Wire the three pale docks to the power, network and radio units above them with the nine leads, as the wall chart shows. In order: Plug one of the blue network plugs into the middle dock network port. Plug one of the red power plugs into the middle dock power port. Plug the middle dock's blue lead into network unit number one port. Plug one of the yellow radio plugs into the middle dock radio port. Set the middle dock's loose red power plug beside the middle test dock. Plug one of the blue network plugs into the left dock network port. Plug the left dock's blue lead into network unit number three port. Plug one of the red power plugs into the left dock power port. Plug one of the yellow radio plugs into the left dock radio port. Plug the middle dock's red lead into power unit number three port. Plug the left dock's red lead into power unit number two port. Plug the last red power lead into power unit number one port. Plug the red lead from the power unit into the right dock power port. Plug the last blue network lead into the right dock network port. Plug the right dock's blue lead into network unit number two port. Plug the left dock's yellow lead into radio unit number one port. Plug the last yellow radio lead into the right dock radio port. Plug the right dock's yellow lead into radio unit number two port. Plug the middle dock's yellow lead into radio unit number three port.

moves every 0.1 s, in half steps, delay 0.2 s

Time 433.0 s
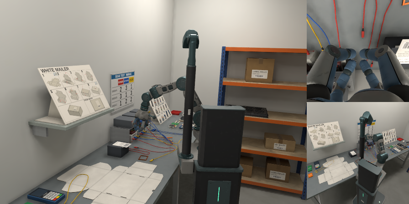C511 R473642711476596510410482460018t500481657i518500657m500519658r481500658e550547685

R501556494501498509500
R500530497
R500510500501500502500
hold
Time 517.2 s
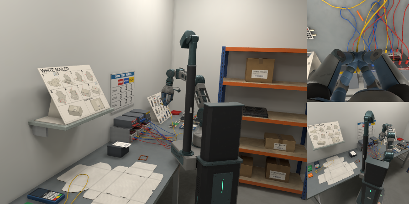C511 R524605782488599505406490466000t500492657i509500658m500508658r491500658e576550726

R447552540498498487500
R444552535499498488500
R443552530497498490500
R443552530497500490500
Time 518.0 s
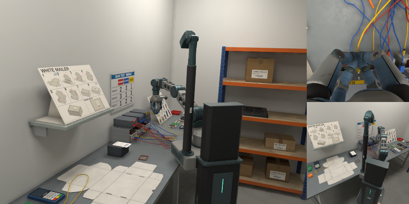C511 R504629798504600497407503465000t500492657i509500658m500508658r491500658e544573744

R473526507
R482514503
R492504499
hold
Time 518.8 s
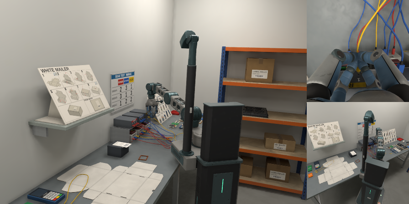C511 R497637801506600497407505464000t500492657i509500658m500508658r491500658e534585746

R492506503
R491506504e480534497
R493504500e477546495
hold
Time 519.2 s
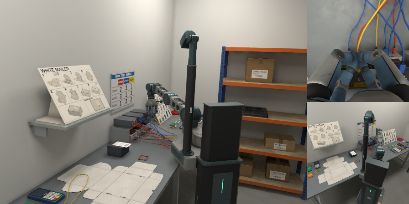C511 R496637802506600497407505464000t500492657i509500658m500508658r491500658e532587746

R497502500502498499500
R500500500
R499500498500500500500
hold
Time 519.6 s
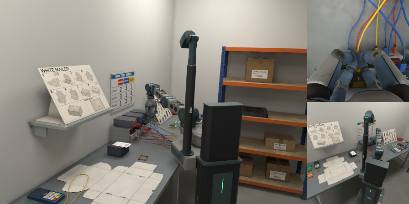C511 R495638802506600497407505463000t500492657i509500658m500508658r491500658e529593746

hold
hold
hold
R498498504501500502500e511466495
R497496502503500505500e521434495
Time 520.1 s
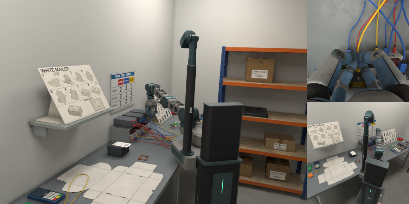C511 R495638802506600497407505464000t500492657i509500658m500507658r491500658e529593746

R493494500504500509500e519438492
R488494501504500512500
R487494502504498512500
R484492502505498511500
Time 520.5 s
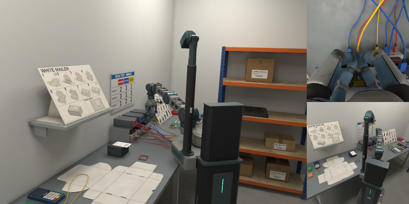C511 R495638802503600499407502464000t500492657i509500658m500507658r491500658e532584745

R484494502504500509500
hold
hold
hold
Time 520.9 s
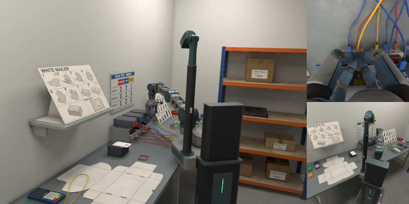C511 R494638802498600500407499464000t500492657i509500658m500507658r491500658e534581745

R490496500
R493498497
R499500496
R504498495502498503500
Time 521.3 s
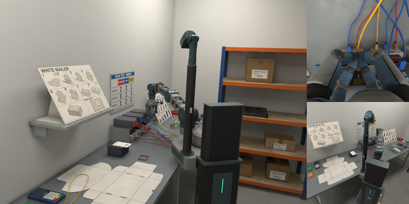C511 R494638802498600501407498464000t500492657i509500658m500507658r491500658e534581745

R503498498
R504498499
R504498499
hold
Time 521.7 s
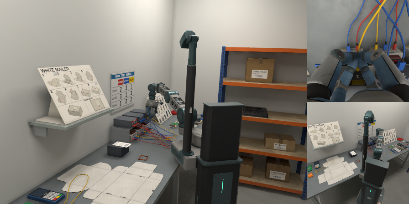C511 R494638801497600502407498463000t500492657i509500658m500508658r491500658e534582745

R503498500
hold
hold
R498494501
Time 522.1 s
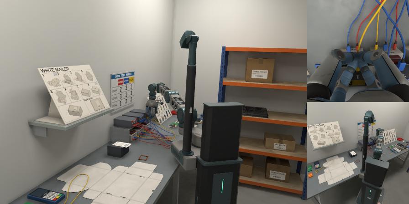C511 R495638802497600502407498463000t500492657i509500658m500507658r491500658e535582745

R494494502
R490492503
R485492503
R481492504
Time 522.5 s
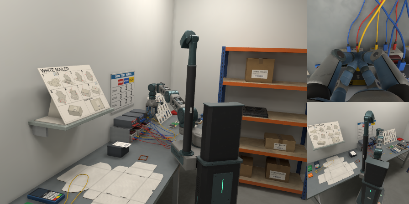C511 R495638802497600501407498464000t500492657i509500658m500507658r491500658e535582745

R478492503
hold
hold
hold
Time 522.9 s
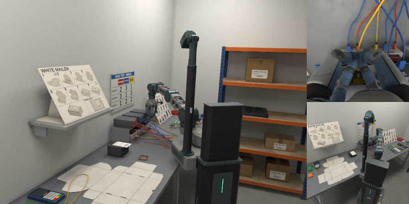C511 R494637802498600500407498464000t500492657i509500658m500507658r491500658e534580744

R487492502
hold
hold
R492496499
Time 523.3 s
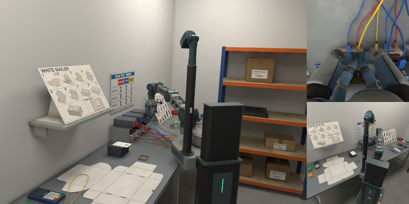C511 R493637802498600500407499464000t500492657i509500658m500507658r491500658e534580744

R499498496
R507498495
R511498495
R512498496
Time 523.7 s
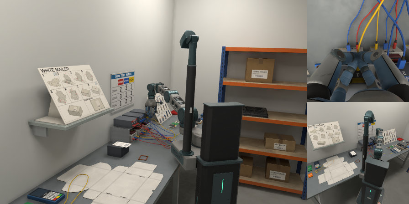C511 R493638802498600502407498464000t500492657i509500658m500508658r491500658e534581745

hold
R512498499
hold
hold
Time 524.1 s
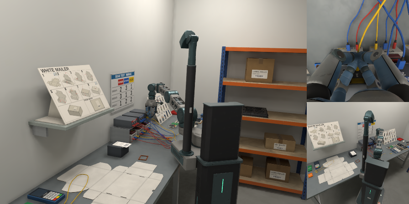C511 R493638802496600502407497463000t500492657i509500658m500508658r491500658e535582745

hold
R506496501
R500494503
R493492505
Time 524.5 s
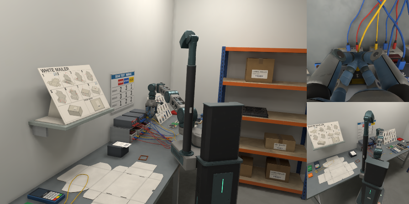C511 R494638802496600502407497463000t500492657i509500658m500507658r491500658e535582745

R489492505
R485492503
R487494502
hold
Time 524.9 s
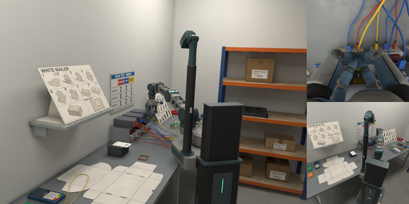C511 R494637802498600501407498464000t500492657i509500658m500507658r491500658e534580745

hold
R496496501
R502500499
R505502497
